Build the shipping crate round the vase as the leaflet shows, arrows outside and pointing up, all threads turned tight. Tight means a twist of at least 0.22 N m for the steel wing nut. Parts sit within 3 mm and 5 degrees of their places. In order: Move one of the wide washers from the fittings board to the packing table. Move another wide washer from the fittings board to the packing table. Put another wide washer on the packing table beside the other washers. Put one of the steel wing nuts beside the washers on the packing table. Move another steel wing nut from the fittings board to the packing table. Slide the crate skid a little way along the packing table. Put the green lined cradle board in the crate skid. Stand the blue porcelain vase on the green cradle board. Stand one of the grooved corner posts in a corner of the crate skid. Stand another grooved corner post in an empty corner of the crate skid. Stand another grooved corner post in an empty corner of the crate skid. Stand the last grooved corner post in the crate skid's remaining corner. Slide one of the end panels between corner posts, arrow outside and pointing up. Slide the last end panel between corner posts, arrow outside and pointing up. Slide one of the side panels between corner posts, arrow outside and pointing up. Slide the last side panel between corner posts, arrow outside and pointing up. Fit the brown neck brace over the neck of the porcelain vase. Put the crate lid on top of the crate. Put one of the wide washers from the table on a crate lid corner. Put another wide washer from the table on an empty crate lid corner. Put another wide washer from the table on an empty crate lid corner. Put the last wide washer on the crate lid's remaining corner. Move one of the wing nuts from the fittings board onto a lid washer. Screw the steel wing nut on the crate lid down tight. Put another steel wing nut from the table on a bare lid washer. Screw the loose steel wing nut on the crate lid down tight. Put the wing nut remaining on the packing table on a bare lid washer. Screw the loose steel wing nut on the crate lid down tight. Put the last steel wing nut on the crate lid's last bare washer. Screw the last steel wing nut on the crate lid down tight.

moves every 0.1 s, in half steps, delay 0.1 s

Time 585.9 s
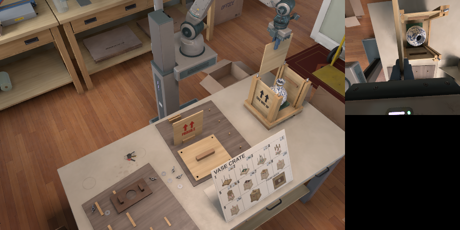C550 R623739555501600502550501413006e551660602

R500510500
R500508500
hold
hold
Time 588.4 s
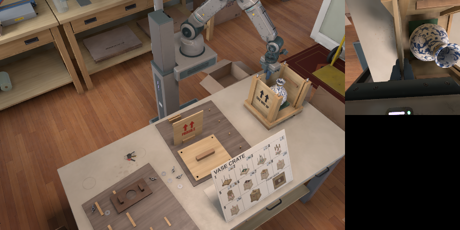C550 R623791555501600502550501413006e567673589

R500506500
R500506500500500500520
hold
R500506500
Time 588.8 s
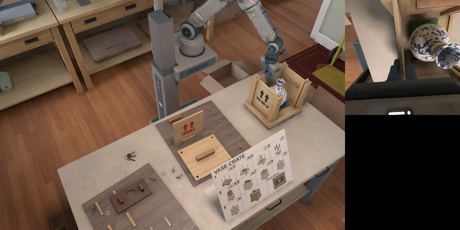C550 R623792555501600502550501413025e568673589

hold
R500498500
R500488500
R500474500
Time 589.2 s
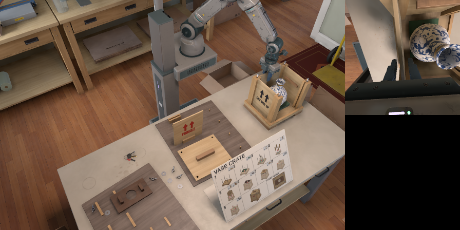C550 R623792555501600502550501413026e568673589

R498452500
R499432502
R490426509
R475434517
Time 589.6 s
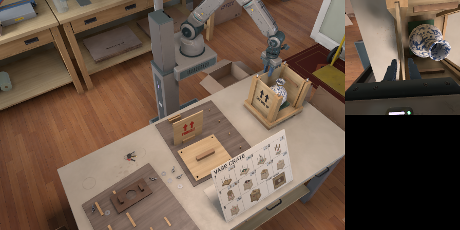C550 R623781555501600501550501413026e564669592

R453454528
R436472539
R422486542
R417492539502500501508
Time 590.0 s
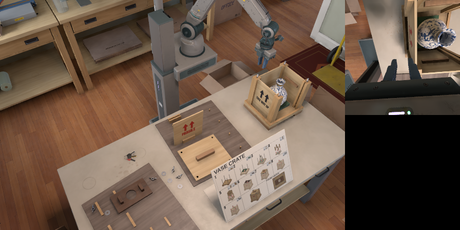C550 R610772563501600501550500413026e550660601

R416498525
R418500508
R418502488
R420502469500502500500
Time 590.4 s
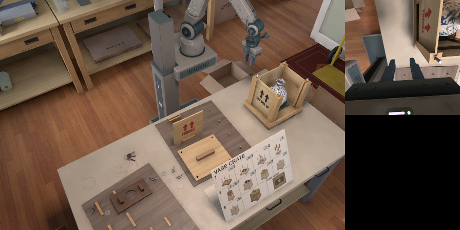C550 R595772566501600502550501413034e542656606

R421502450
R422502437
R424502426
R423502423499500502500
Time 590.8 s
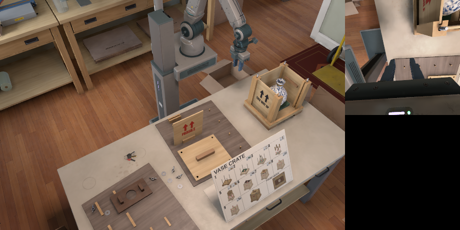C550 R578772555502600502549501413034e535655606

R422502421
R423502423
R425502422500502502500
R425502424
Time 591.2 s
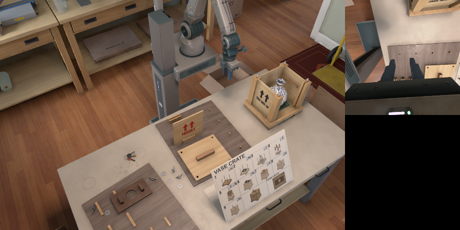C550 R560773537501600502549501413034e534656598

R425502424498502500500
R423502424
R425502424e485516450
R425502424
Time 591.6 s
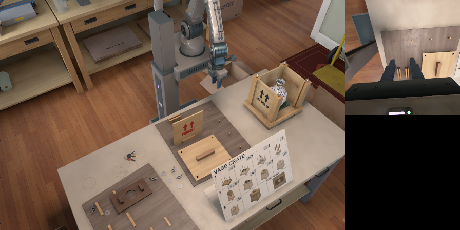C550 R546773523501600501548501412034e533658591

R425502422499502502500
R425502424
R427502424
R425502424
